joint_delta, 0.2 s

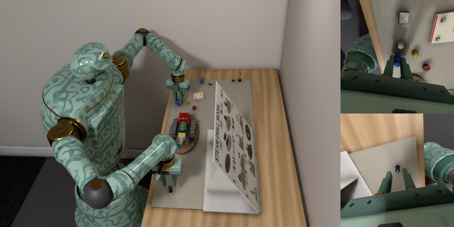R joints 104 44 -95 114 -123 104 -63, 467 -180 65, 0 -1 -100, -98 -18 0, 29. L joints 102 94 -101 133 118 -91 -30, 340 362 33, -2 -18 -98, 100 -8 0, 18. Torso joints 233. Base. Camera 835 -980 1152, -29 71 -64, 95 30 -10

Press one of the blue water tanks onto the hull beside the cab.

R500500500500500500500501 L510489522504531471527482 B500500500
